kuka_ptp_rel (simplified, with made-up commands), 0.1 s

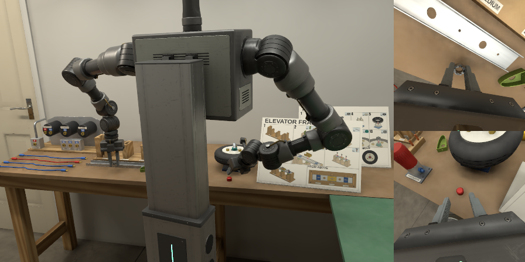R joints 37 31 -117 116 38 -48 -144, 331 -31 866, 51 56 -66, 74 -67 0, 44. L joints 64 79 -118 93 -36 -8 -52, 287 596 840, 0 0 -100, 45 -90 0, 24. Torso joints 886. Base. Camera -989 -514 1444, 86 43 -27, 43 -90 -5

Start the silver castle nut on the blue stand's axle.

L: PTP_REL {A1 0.59, A2 -0.91, A3 1.24, A4 4.38, A5 -2.67, A6 -3.33, A7 4.97}
L: GRIP(0.1)
